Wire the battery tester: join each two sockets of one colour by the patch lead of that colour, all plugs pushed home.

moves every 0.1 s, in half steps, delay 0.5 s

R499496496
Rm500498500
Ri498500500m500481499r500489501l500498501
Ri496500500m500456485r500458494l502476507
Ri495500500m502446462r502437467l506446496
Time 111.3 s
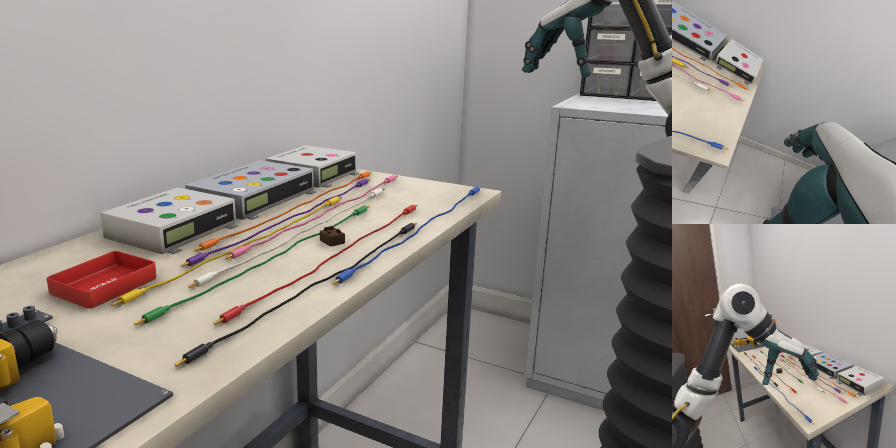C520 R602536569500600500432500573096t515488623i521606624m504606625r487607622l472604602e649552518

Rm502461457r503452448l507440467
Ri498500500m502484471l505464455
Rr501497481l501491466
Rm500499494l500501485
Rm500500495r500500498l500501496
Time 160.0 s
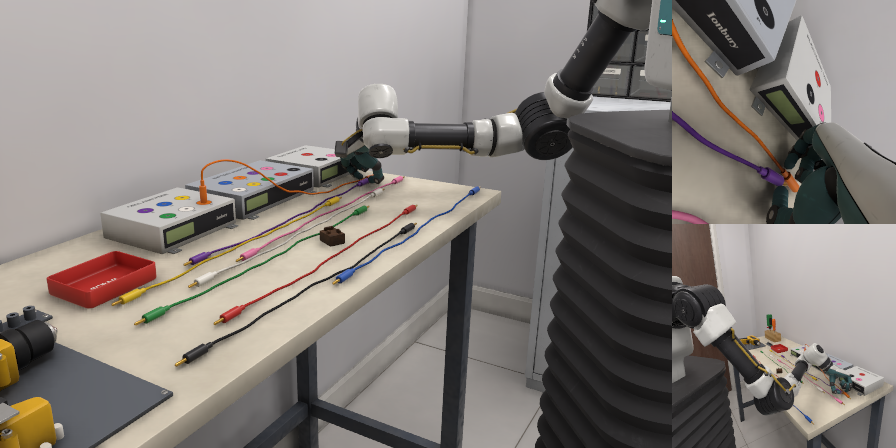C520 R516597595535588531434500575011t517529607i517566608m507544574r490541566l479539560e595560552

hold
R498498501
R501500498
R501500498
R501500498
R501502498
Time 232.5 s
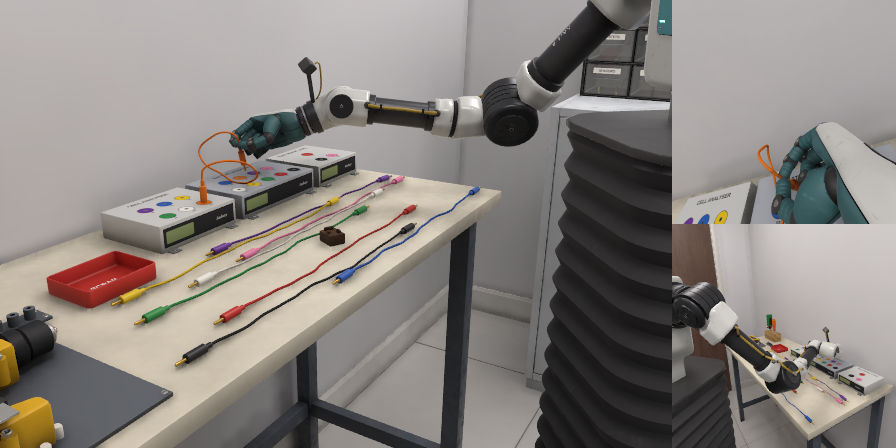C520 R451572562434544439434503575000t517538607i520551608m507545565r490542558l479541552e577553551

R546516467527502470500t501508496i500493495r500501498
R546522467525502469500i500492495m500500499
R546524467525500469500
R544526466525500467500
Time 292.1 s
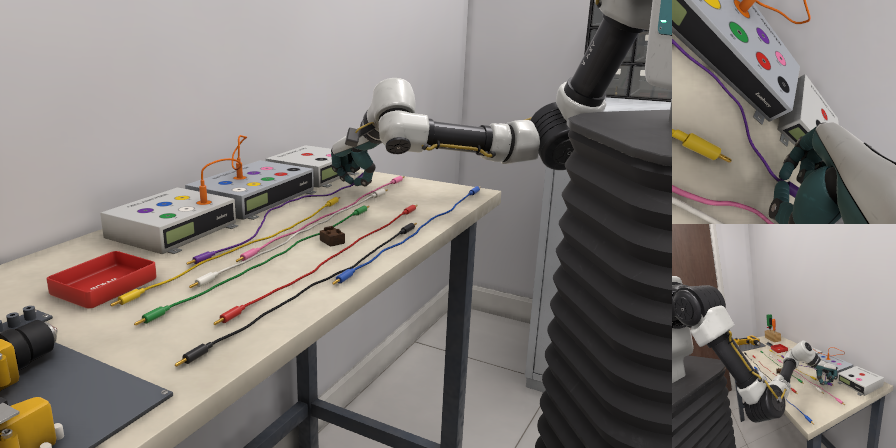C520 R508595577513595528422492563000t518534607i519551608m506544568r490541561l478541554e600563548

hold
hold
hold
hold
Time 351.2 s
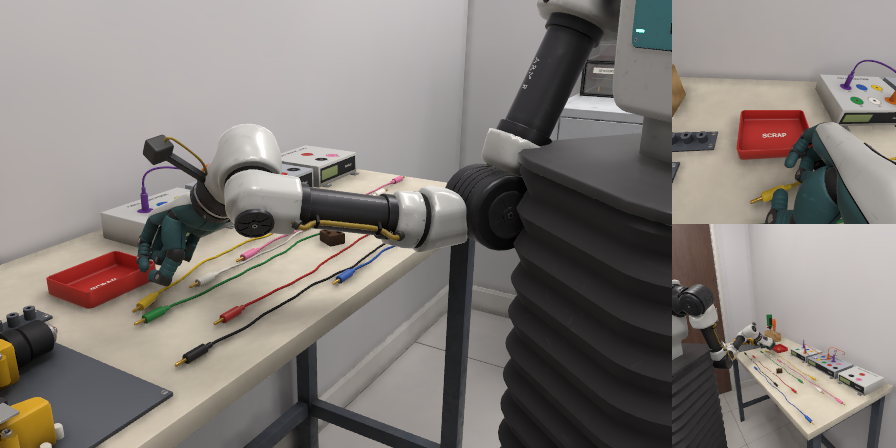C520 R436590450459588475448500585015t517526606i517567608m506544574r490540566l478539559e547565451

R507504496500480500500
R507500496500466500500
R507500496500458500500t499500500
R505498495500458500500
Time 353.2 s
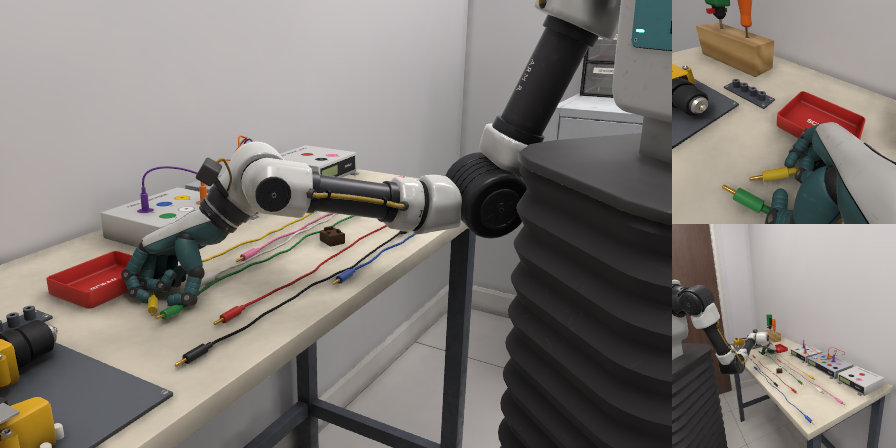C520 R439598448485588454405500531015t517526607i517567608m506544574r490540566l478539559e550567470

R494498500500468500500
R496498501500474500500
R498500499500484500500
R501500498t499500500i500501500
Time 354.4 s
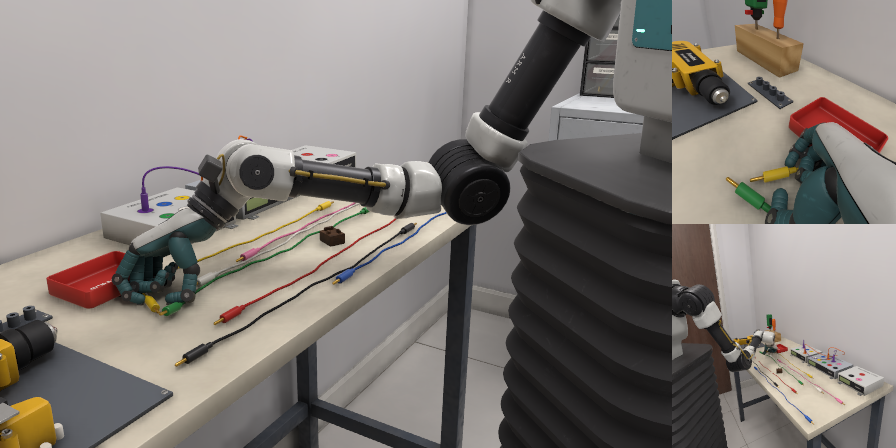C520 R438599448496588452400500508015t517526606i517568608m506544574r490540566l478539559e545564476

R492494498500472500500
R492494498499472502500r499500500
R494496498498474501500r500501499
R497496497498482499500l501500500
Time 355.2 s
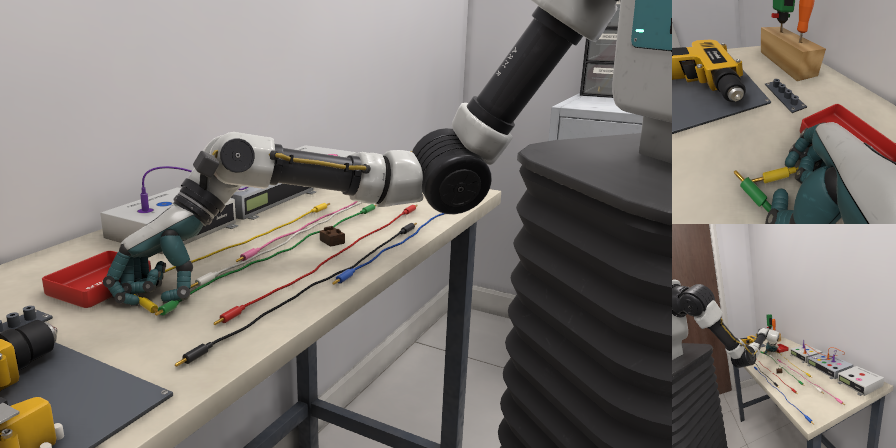C520 R437598448506588452401500488015t517526606i517568608m506544574r490540567l478539559e538561479

hold
Rl500501500
hold
R501496498
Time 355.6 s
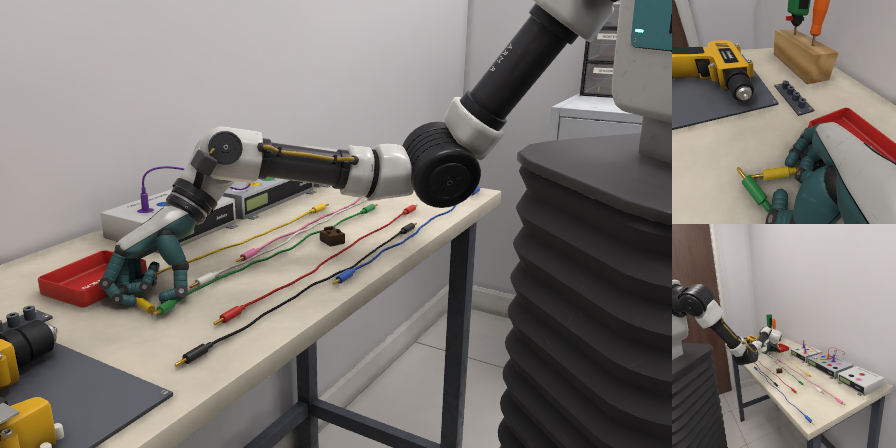C520 R436598448510587452402500480015t517526607i517568608m506544574r490540566l479539559e536559480

R500496494
R498496491
R497496489
R496496491
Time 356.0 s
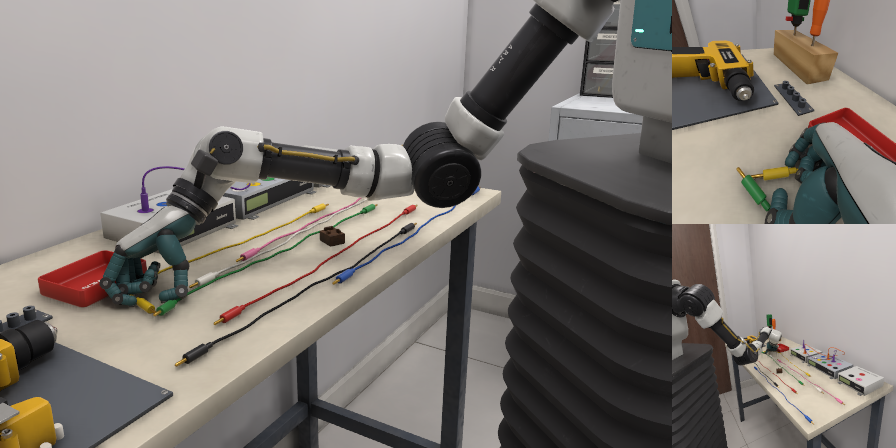C520 R436598448510587452402500480015t517526606i517568608m506544574r490540566l479539559e536559480

R496498491
hold
R501498496
hold
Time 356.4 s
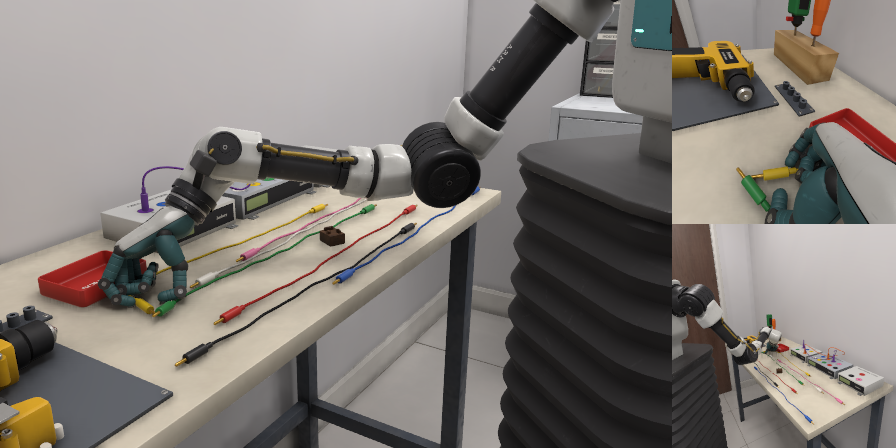C520 R436598447510587452402500480015t517526606i517568608m506544574r490541566l479539559e535559479

hold
Rr500499501
hold
R501496496504500501500t499500500
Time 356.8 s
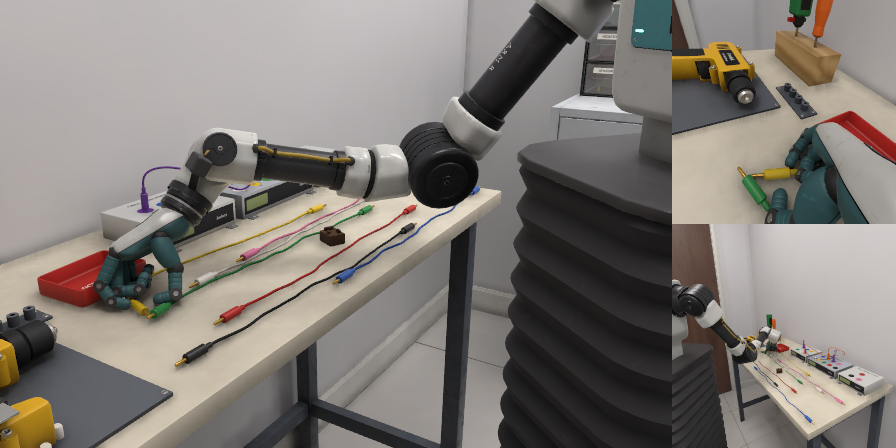C520 R435598446510587452402500480015t517526606i517568608m506544574r490541566l479539559e534558478

R502492494512500503500
R498490491514500504500
R494492490
R492498490r500501499
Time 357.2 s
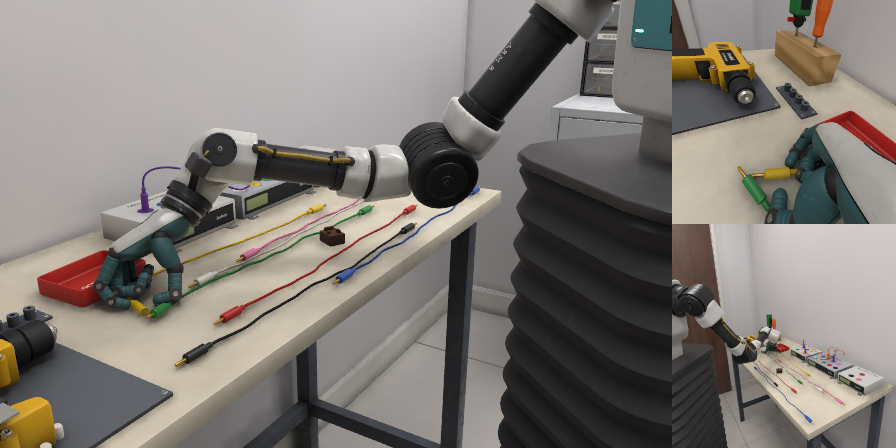C520 R435599445510587452402500480015t517526606i517568608m506544574r490540566l479539559e534558477

R496502493t501500500
R499502498
R502500499
hold
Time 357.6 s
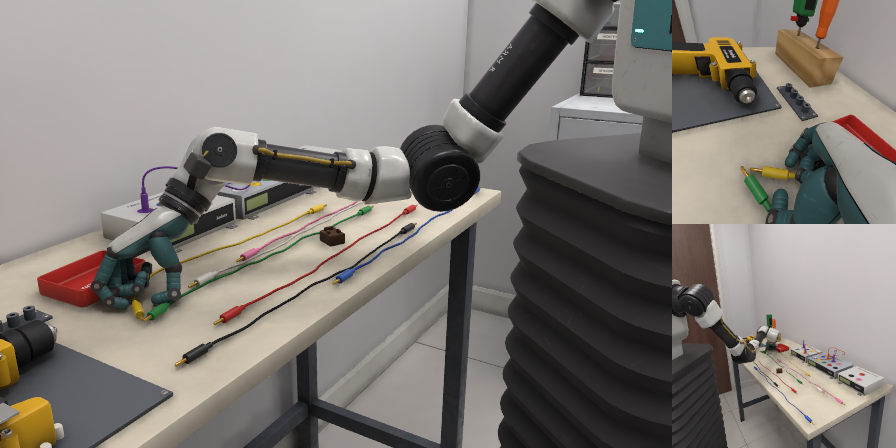C520 R434598445508590458402500480015t517526606i517568608m506544574r490540567l479539559e534559475

hold
hold
hold
R502498499
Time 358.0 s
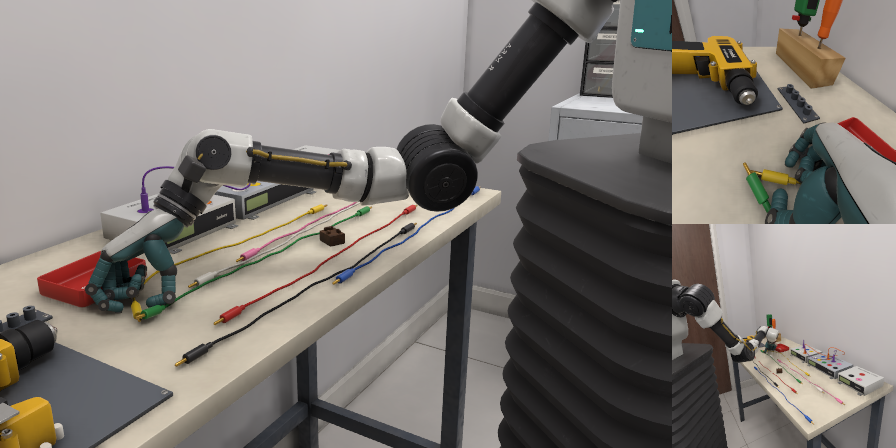C520 R433599444509590458402500480015t517526606i517568608m506544574r490540566l479539559e533558473

hold
hold
R502498499t500500501
Rt500505500i500495500
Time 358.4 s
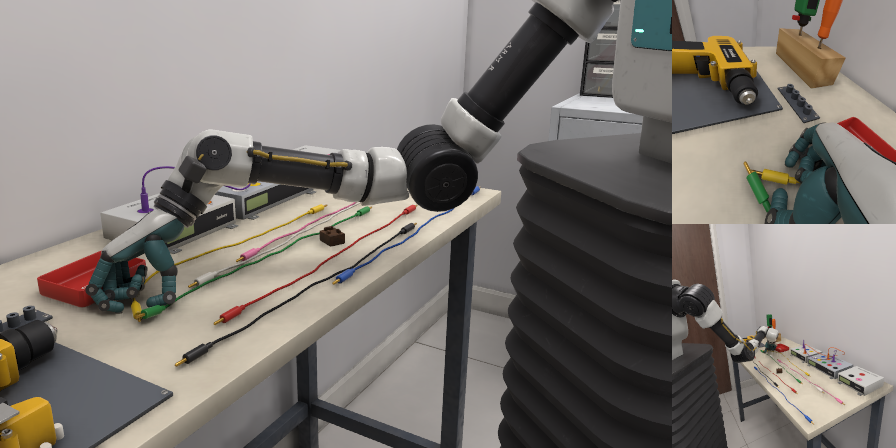C520 R433599444509590458402500480015t517526606i517568608m506544574r490540566l479539559e533558473

R503498497
Ri501495500
Ri501495500
Rt500502500i501495500
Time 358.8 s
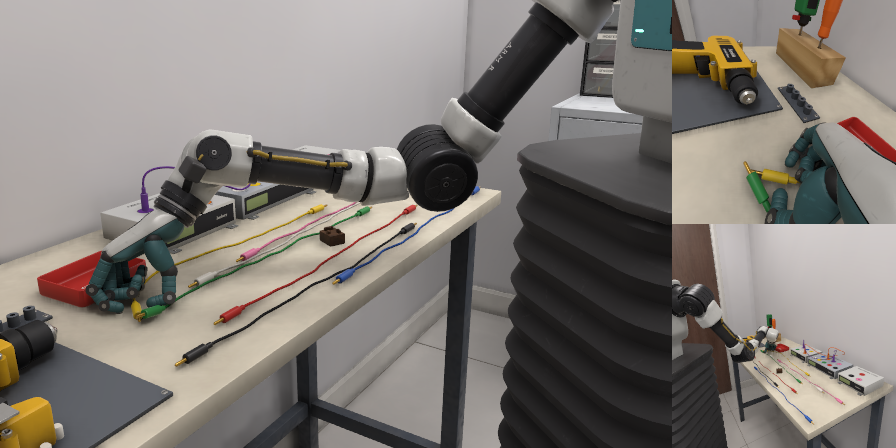C520 R433599444509590458402500480015t517526606i517568608m506544574r490540566l479539559e533558473

Rt500503500i500495500
Rt500504500i500495500
Rt500504500i501495500
Rt500504500i501495500
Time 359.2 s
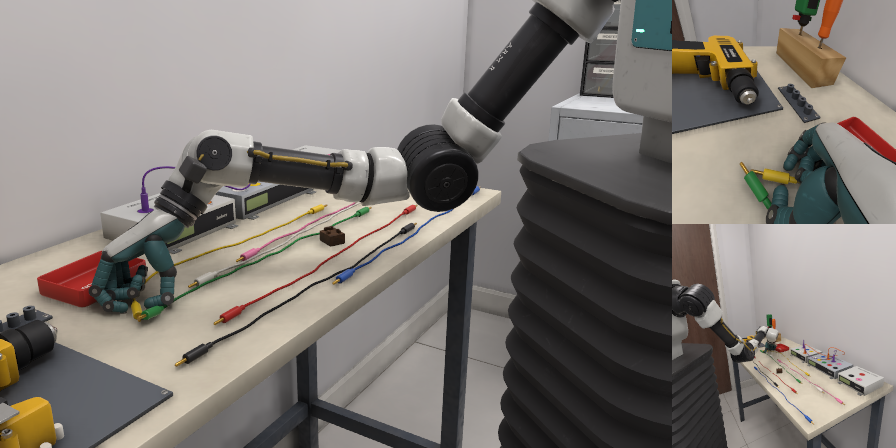C520 R433599444509590458402500480009t518529606i518563608m506544574r490540566l479539559e533558473

Rt500501499i500498499
Rt500504498i500495497m500500497r500500498l500500498
Rt500505498i501495497r500500497
Rm500500497l500500497
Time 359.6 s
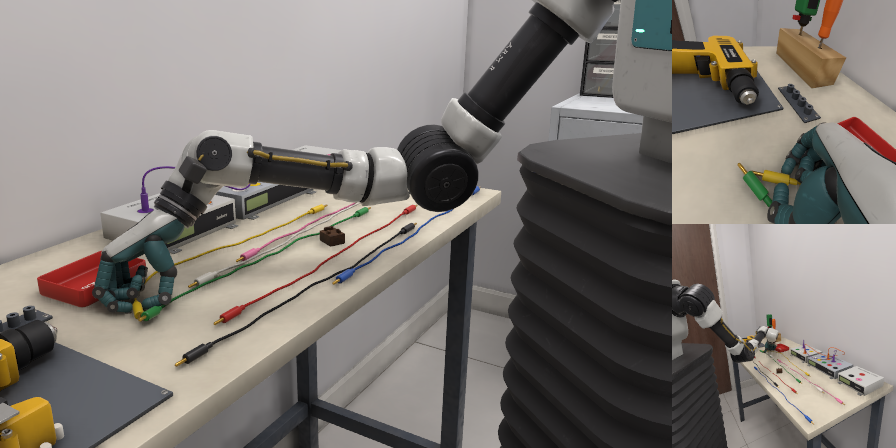C520 R433599443509590458402500480003t518532607i518557608m506543574r490540566l479539559e533558473

R502498499m500500497r500500497
R502496499t500506497i501493497m500500497r500500497l500500498
R501486502t501512494i502488493m500500497r500500497l500500498
R502472509502500501500t502517491i503484490m500500497r500501497l500501498
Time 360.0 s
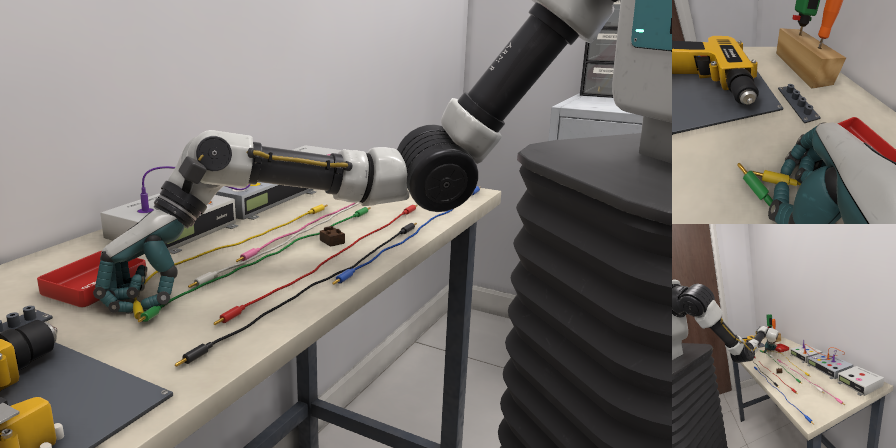C520 R433599443508590458402500480001t518533606i519555608m506544572r490540565l479540558e533558473

R500456523514498508500t501513493i502488493m500500497l501501498
R502446538527494513500t501510495i502491495m500500497r499501497l501501498
R500440554537492518500m500500497l500501498
R498438570539492518500t501511494i501490494m500501498
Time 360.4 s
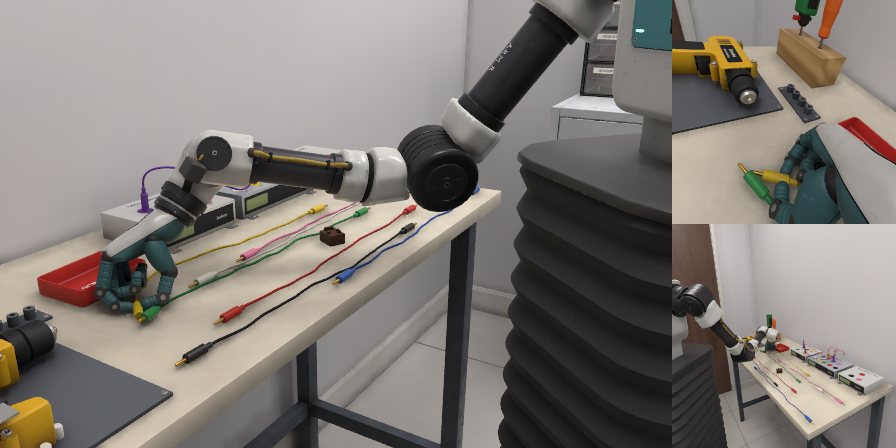C520 R433599443509590458402500480001t518534607i519555608m507544569r490540561l479540555e533558473

R497440582539492518500t500510495r500501499l500501499
R499444589537492518500t501510495m500501499
R499448591537492518500i495493495r500501499l500500499
R498452593539492518500t504510495r500501499
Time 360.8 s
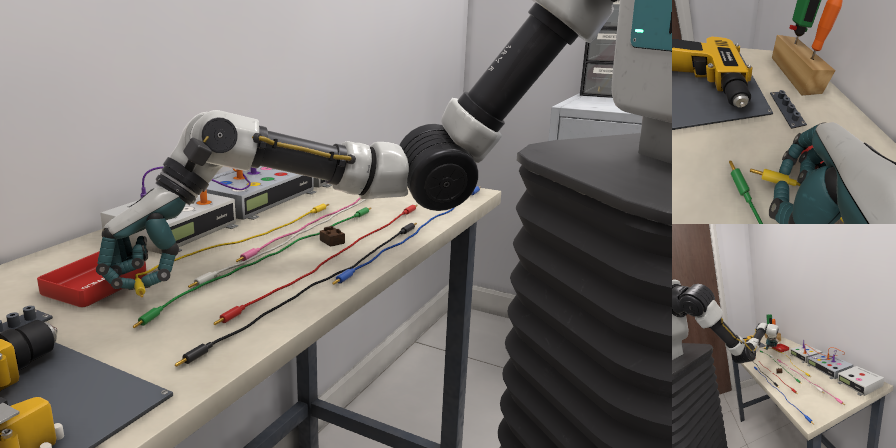C520 R433591449504595469403497477000t518534607i521554608m507544565r490541558l479541553e534558475

R498454593538492520500
R498458593536492520500
R500462595537492518500
R499464599539494518500
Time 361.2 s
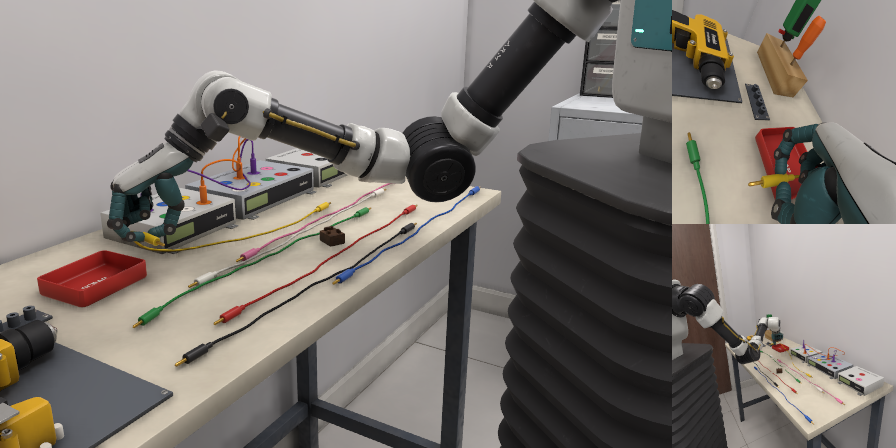C520 R432581467493600494405491471000t516534607i525553608m507545563r490542556l478542551e534557482

R499468599539494518500
R497472598538492520500
R496478600538492520500
R498486601539492518500
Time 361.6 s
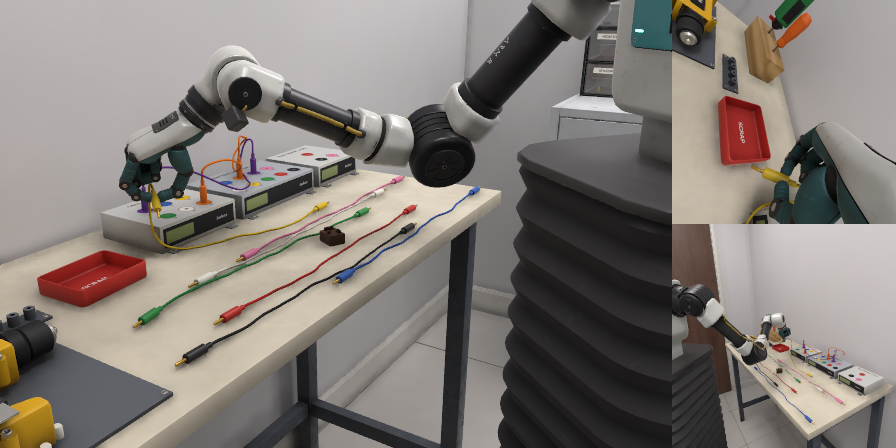C520 R431572486479596518408487463001t518534607i519555608m507545562r490543556l478542551e537555493

R499494597537492518500
R499504591539492518500
R499518574538494520500
R500530556538494520500t501510494i502490494
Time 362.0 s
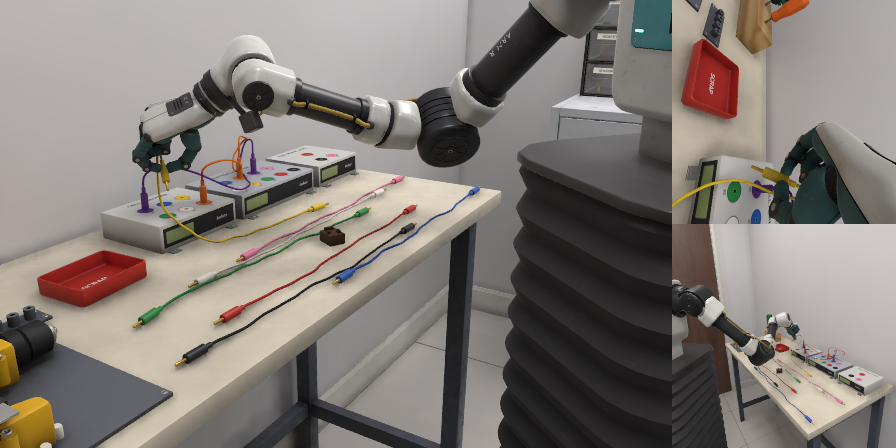C520 R429567507466585541412487455001t518534607i519555608m507545562r490543556l478542551e541551506

R502536532538492520500
R503534513535492517500t500512493i502488493
R504524501524494512500t501514493i503486492
Ri502487492
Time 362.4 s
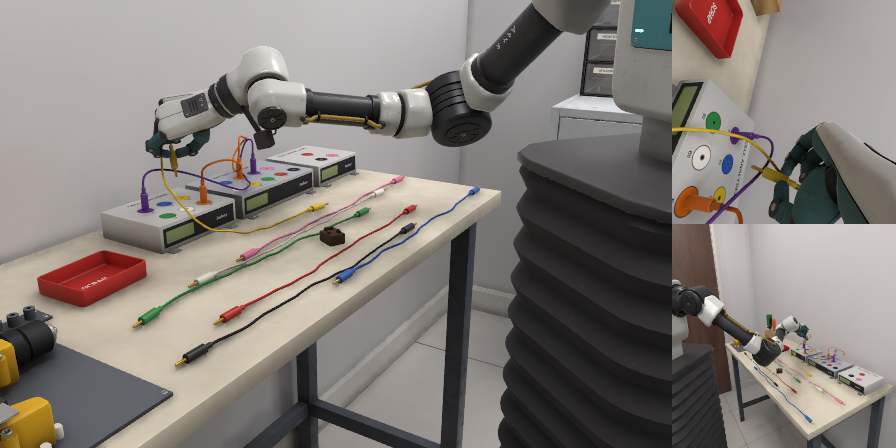C520 R428566526454568558416489447001t518534607i519555608m507545562r490543556l478542551e548546517

Rt500510495i501490494
hold
hold
hold
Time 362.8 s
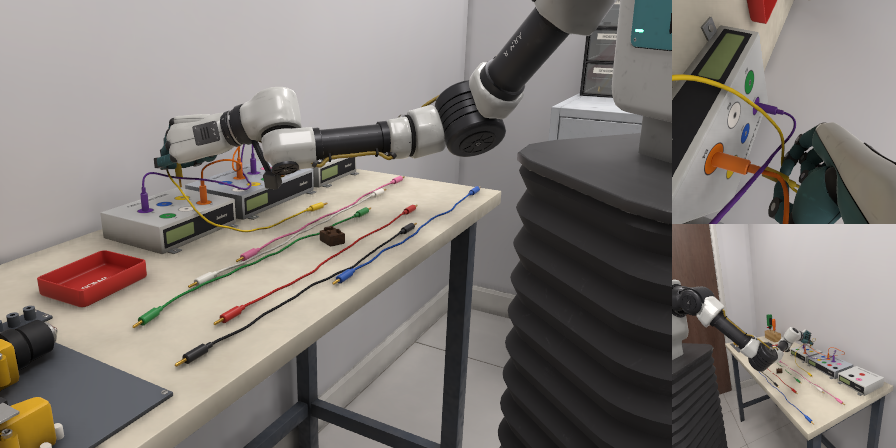C520 R428572533444546569420492441000t518534606i520555608m507545562r490543556l478542551e553549516

hold
R500494500
hold
hold
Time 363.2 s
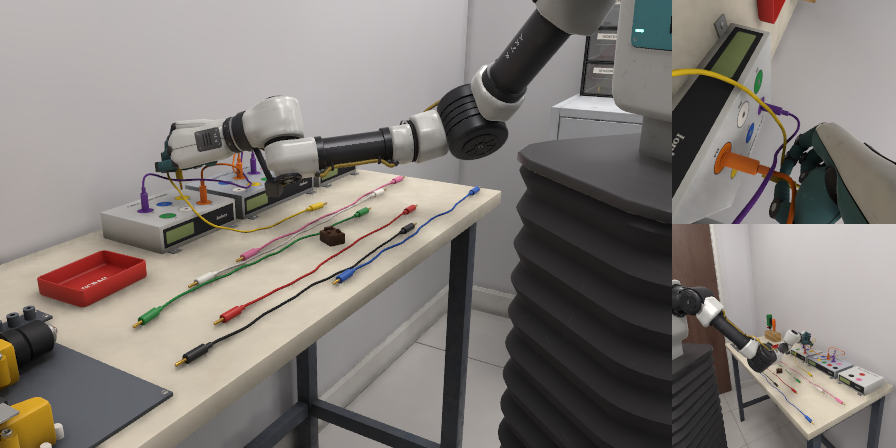C520 R428573533443544570420492440000t518534607i520554608m507545562r490543556l478542551e553550515

R501496498
hold
hold
hold
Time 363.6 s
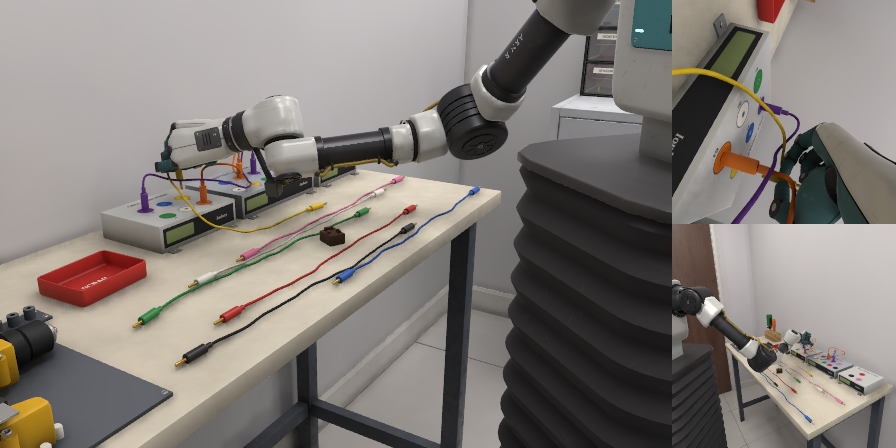C520 R428573533443544570420492440000t518534607i520554608m507545562r490543556l478542551e553550515

R501496496
R498496491 B500500498
R493496486500498500500 B500500495
R489496478 B500500492
R484496473500496500500 B500500490
R482498466500494500500 B500500488
R479496463500494500500 B500500486
R476498456500492500500 B500500484
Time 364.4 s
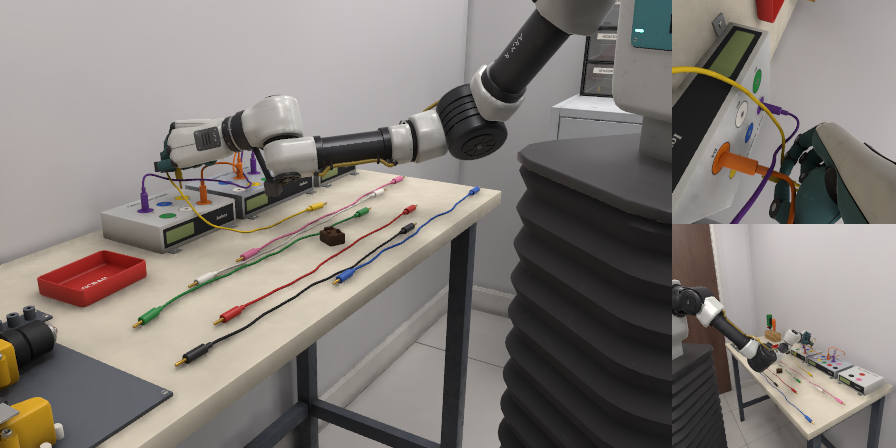C520 R428573533443544570420492440000t518534607i520554608m507545562r490543556l478542551e553551515

R473494454500492500500 B500500483
R470496449500492500500 B499500481
R469496444500492500500 B499500479
R468496442500490500500 B500500478
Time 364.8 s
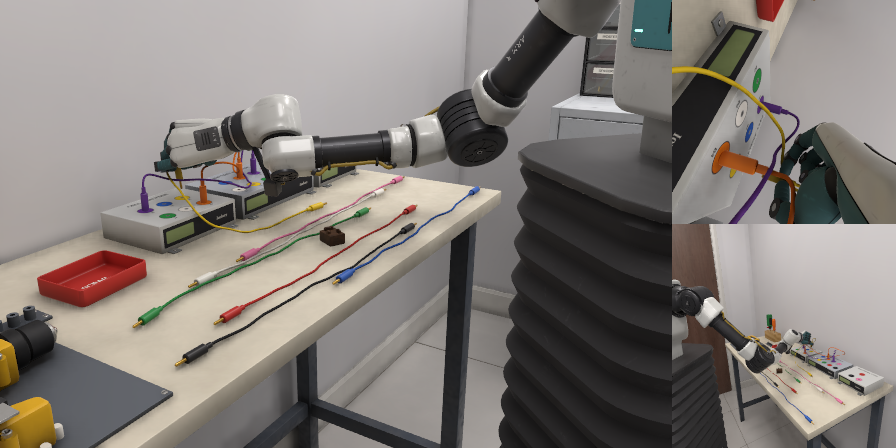C520 R428572533444544570420492440000t518534607i520554608m507545562r490543556l478542551e553553512

R466496439500488500500 B500500478
R463496438500488500500 B500500477
R463498436500490500500 B500500476
R465496437500490500500 B500500476
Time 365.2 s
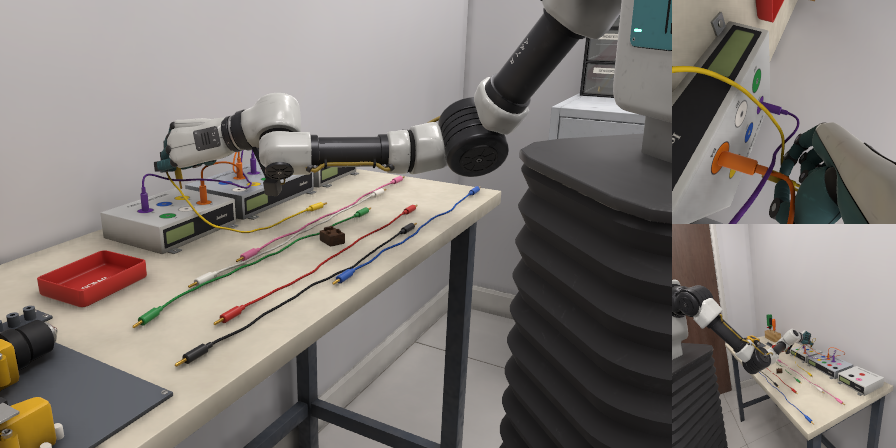C520 R428572533444544570420492441000t518534607i520554608m507545562r490543556l478542551e552555507

R466496435500490500500 B500500476
R465494437500490500500 B500500477
R464496439499490502500 B499500478
R468496442499490502500 B499500479
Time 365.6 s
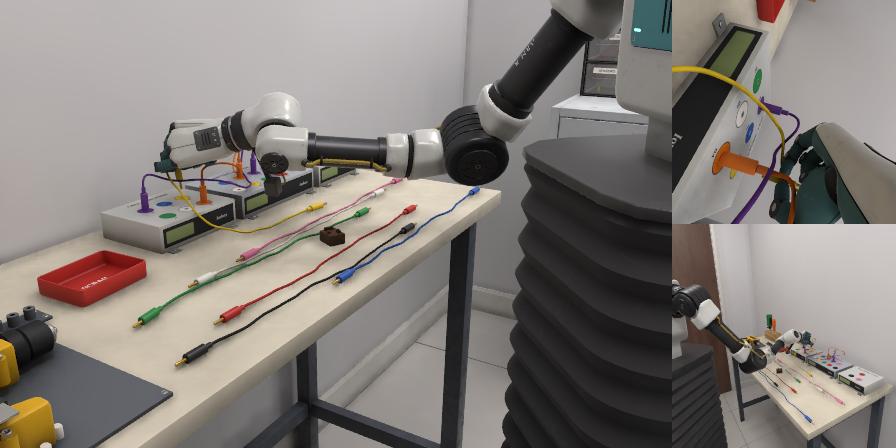C520 R428573533443544570420492440000t518534607i520554608m507545562r490543556l478542551e551557501

R471496447500490500500 B500500479
R472494449500490500500 B500500480
R473496454500492500500 B500500483
R476496458500494500500 B500500485
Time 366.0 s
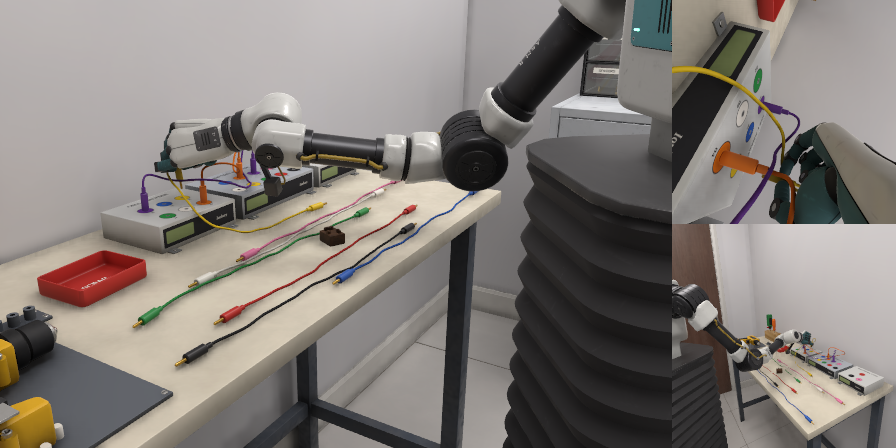C520 R428573533444544570420493441000t518534607i520554608m507545562r490543556l478542551e550558495

R481496462500494500500 B500500487
R483496469500494500500 B500500489
R488496474 B500500491
R491496481500498500500 B500500493
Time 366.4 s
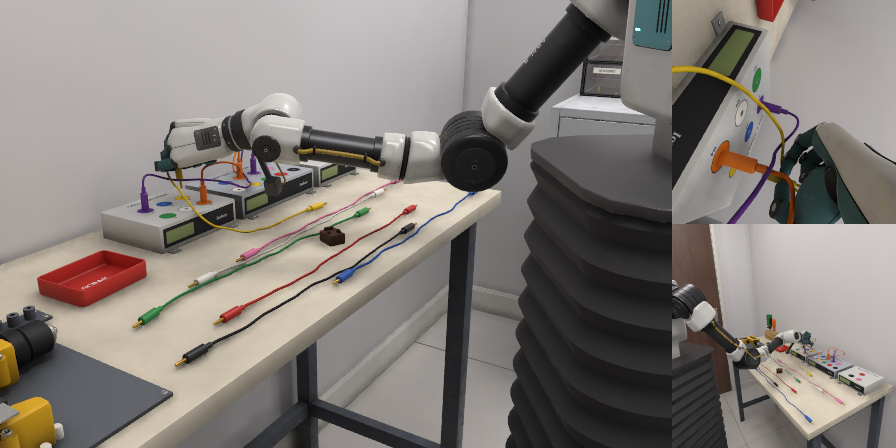C520 R428573533444544570420492440000t518534607i520554608m507545562r490543556l478542551e549557492

R495496488500498500500 B500500496
hold
R501496496
hold
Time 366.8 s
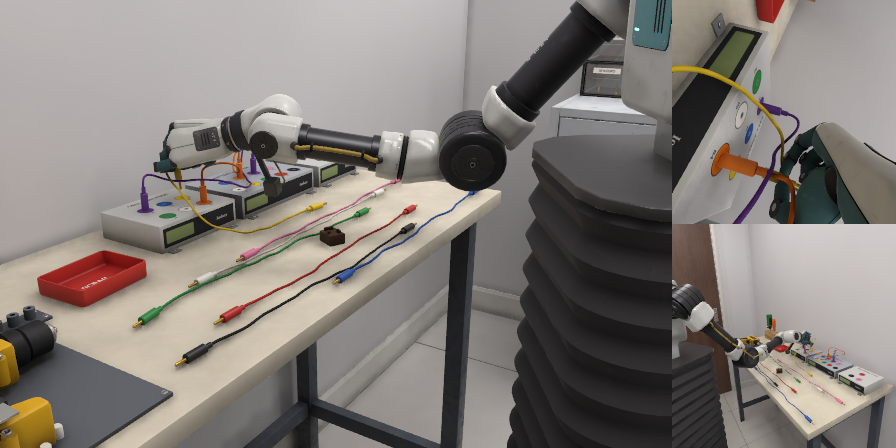C520 R427573533443544570420492440000t518534607i520554608m507545562r490543556l478542551e548556489

hold
R502496501502492501500
R501496502502482501500
R500496506503474503500
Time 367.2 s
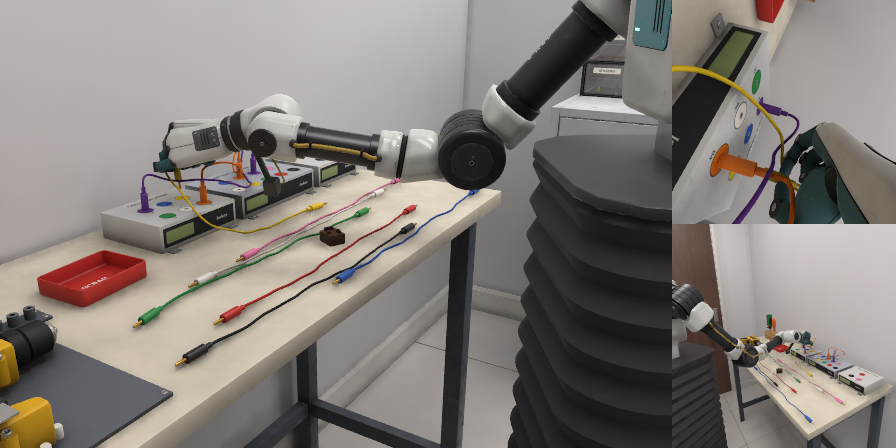C520 R427573533443544570420492440000t518534607i520554608m507545562r490543556l478542551e548555489

R498496506503472503500
R499496504503472503500
R499494502501476502500
R500494500501484502500t501512494i501488493
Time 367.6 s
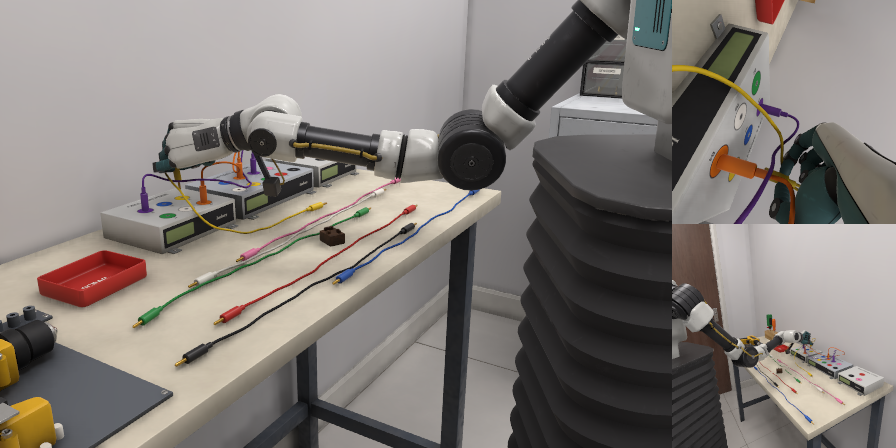C520 R427573532442544569421492439000t518534607i520554608m507545562r490543556l478542551e548555489

Rt501510495i501490494
hold
hold
hold
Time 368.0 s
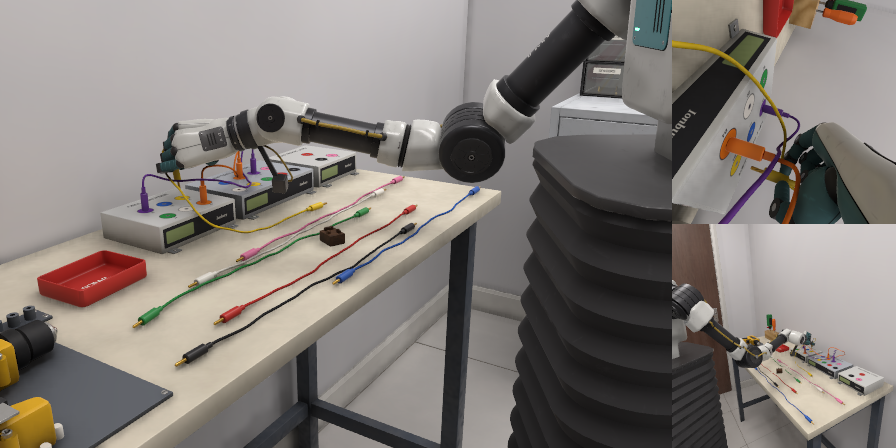C520 R426573533431541559433493426000t518534607i520554608m507545562r490543556l478542551e550554496

hold
R504496499
hold
hold
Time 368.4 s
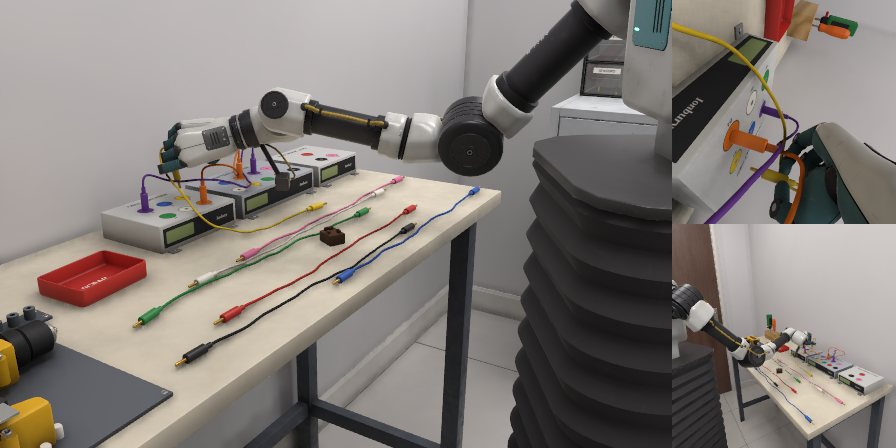C520 R426573534426540554439493421000t518534607i521554609m507545562r490543556l478542551e550553499

hold
R506502493503500503500
R508508492505502505500
R511514489506502508500
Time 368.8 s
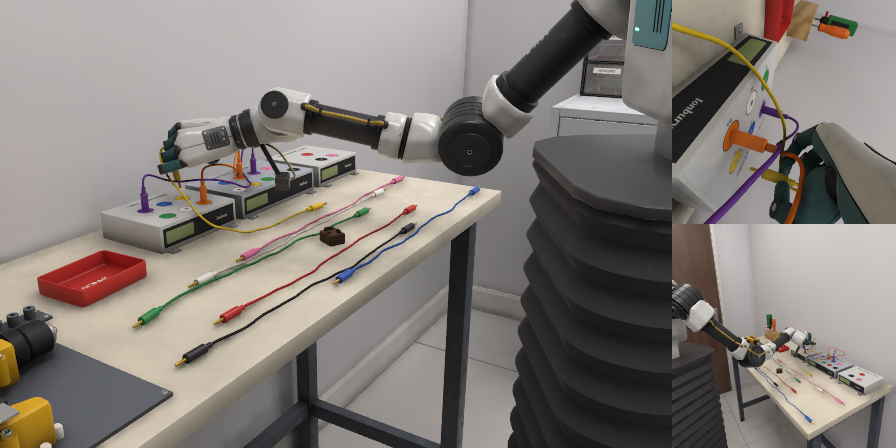C520 R426573534426540554438493422001t518534607i521554609m507545562r490543556l478542551e550553499

R511512490506502508500
R508512494
R503510495
R505508497
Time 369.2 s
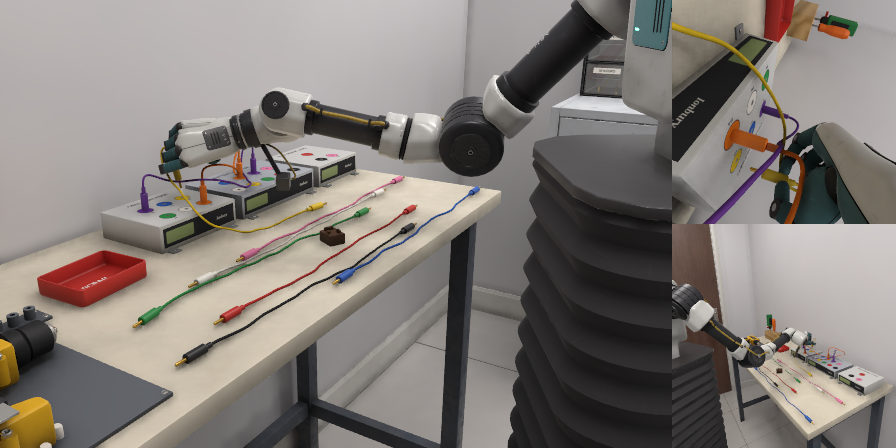C520 R426573534426540554438493422001t518534607i521554609m507545562r490543556l478542551e551553499

R507506498
R509504498t501511494i500489493
Rt502513493i501487492
Rt502515492i501486491
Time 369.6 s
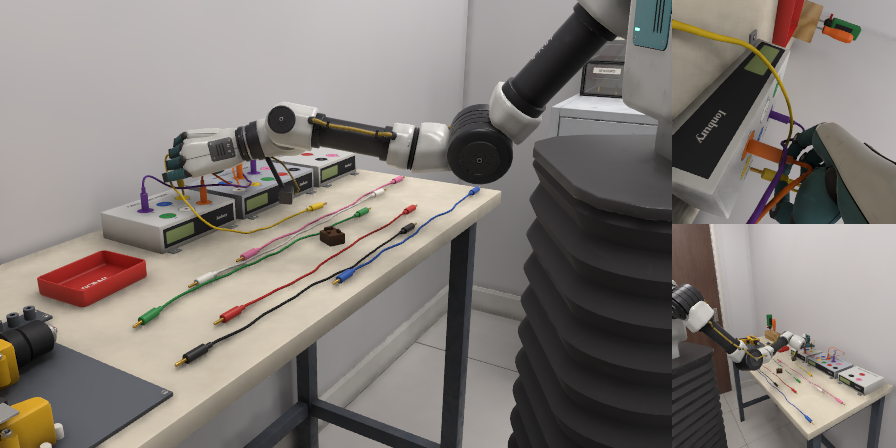C520 R428576532425535556438493422001t518534607i521554609m507545562r490543556l478542551e553556497

Rt503517490i502484489
Rt504518489i504482488
Rt504520488i504481486
R502500499
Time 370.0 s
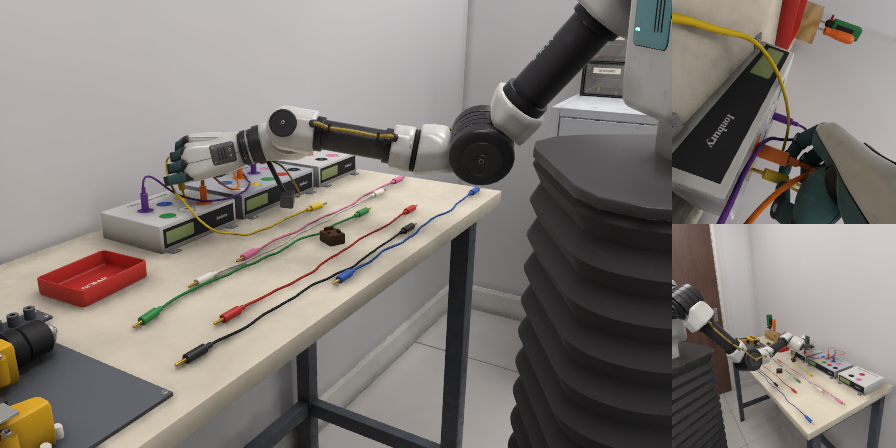C520 R428577532425534556438493422000t517534607i521554609m507545562r490543556l478542551e554556497

R502494499
R501488498
R496482499
R489478501499498502500t503516491i503484490
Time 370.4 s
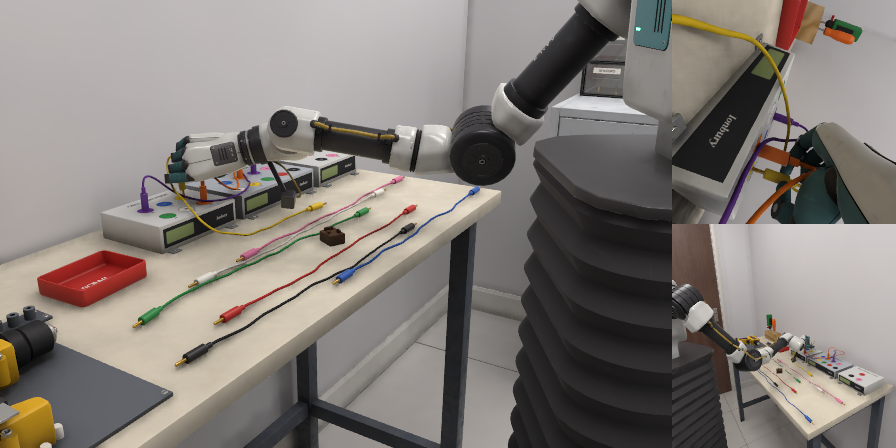C520 R429577532425534556438493422000t516535606i519554609m507545562r490543556l478542551e554556497

R489478503499498504500t502512494i502488493m500500499r500501499l500501499
R491482502t502510495i502490494
hold
Rm500500501l501499501
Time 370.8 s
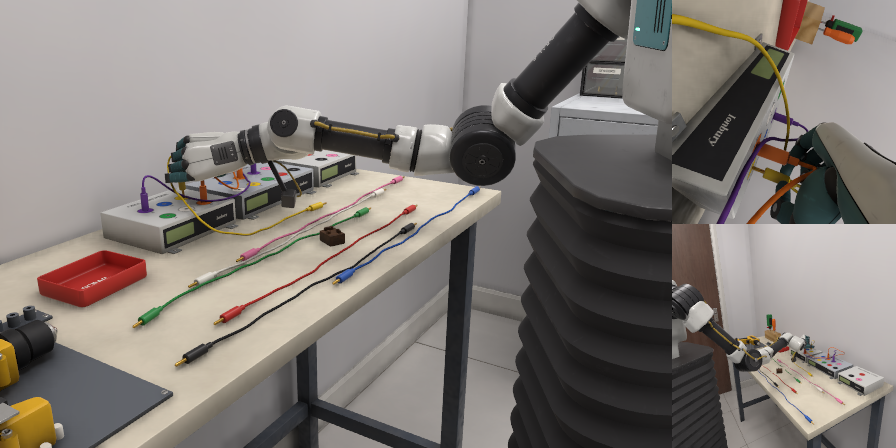C520 R429577532425535556438493422000t517535607i519554608m507545562r490543556l478542551e554556498

R501494498
hold
R502496499
R507502498500500494500
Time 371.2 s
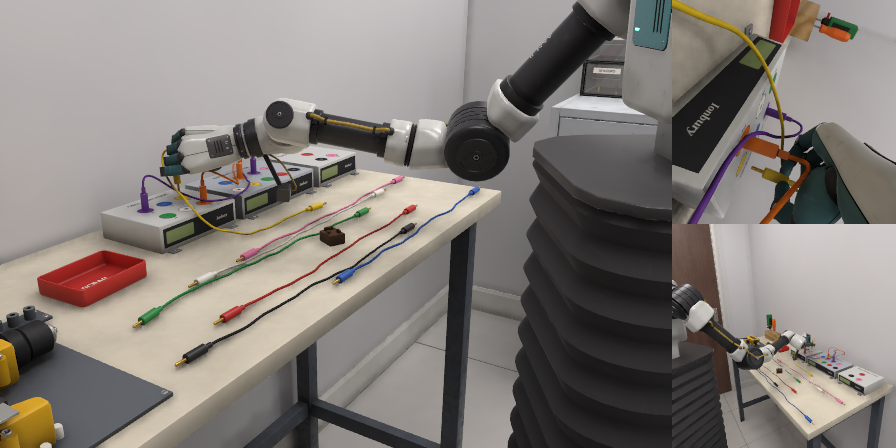C520 R426574533424534555439491421000t517534607i519554609m507545562r490544555l478543550e552554498

R509506496501500490500
R509508496501500490500
R509510496502500492500
R507510496
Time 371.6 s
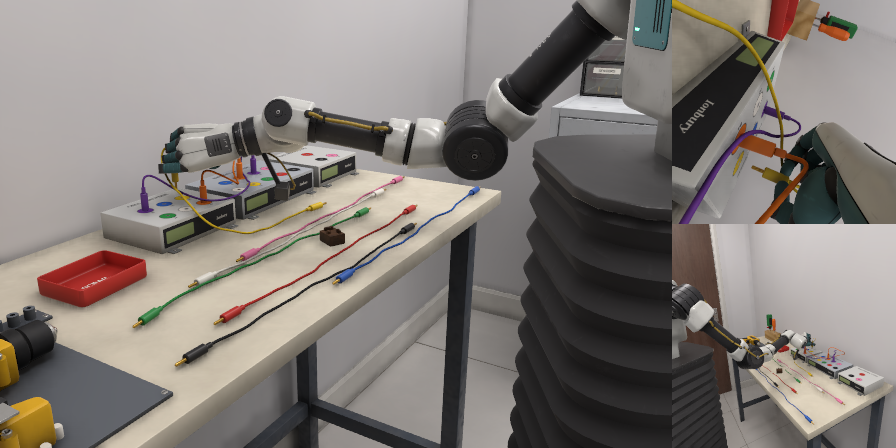C520 R426573533424534556439491421000t518534607i519554609m507545563r490544555l478542551e552554498

R505508495
R505506495
R508506494
hold
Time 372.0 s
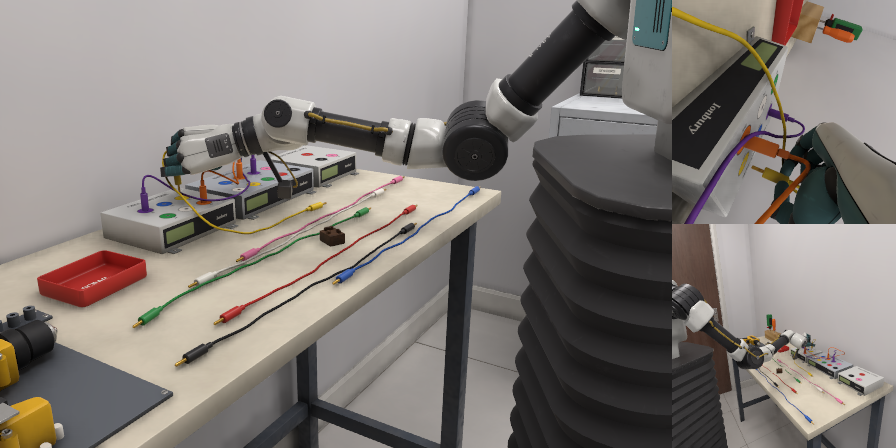C520 R427575533426538556438495421000t518534607i519554609m507545563r490544555l478542551e552554498

R505500495t501512494i502489493r500500501
Rt502514493i503487492
Rt502515491i503485490
Rt502517490i503484488
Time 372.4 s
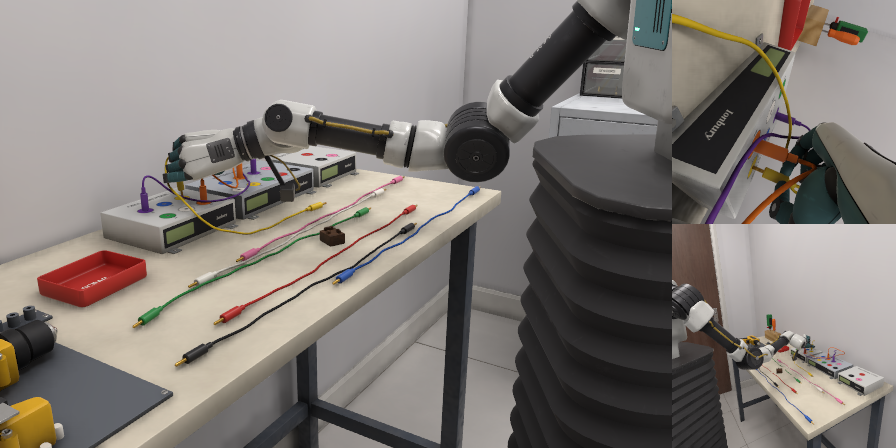C520 R428577533427539556438496421000t518534607i519554609m507545563r490544555l478542551e552555498

Rt502519489i504482487
Rt503521488i505481486
hold
hold
